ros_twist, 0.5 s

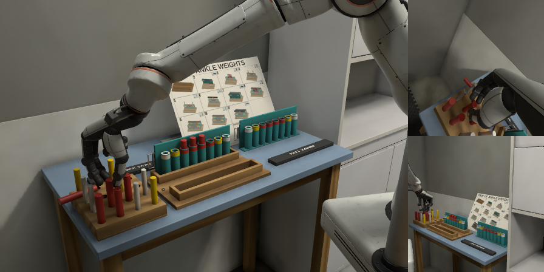R 308 674 911, 0 0 -100, 65 76 0, 23, tips 21 44 176, 34 89 178, 8 89 178, -14 57 94, -30 55 85. Base. Camera -548 593 1357, 91 -16 -38, -18 -98 -1

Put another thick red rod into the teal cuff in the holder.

twist: {linear: {x: 0.002, y: 0.000, z: -0.004}, angular: {x: 0.00, y: 0.00, z: 0.00}}
gripper: {position: 0.015}
thumb: {thumb_x: 0.000, thumb_y: 0.008, thumb_z: 0.000}
index: {index_x: 0.000, index_y: -0.010, index_z: 0.000}
middle: {middle_x: 0.002, middle_y: -0.010, middle_z: 0.000}
ring: {ring_x: 0.000, ring_y: 0.000, ring_z: 0.000}
little: {little_x: 0.000, little_y: 0.000, little_z: 0.000}
cmd_vel: {linear: {x: 0.000, y: 0.000}, angular: {z: 0.000}}
